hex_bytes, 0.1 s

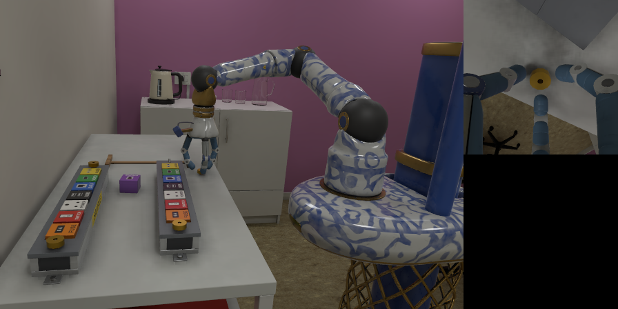R -68 329 1005, 0 100 1, -27 -1 96, 38, tips 0 -27 146, 23 14 146, -23 13 147. Base. Camera 1214, 2 28 96, 100 -6 0

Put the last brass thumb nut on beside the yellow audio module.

7FE7FD813800800800BB0800800800800800800800800800800800800
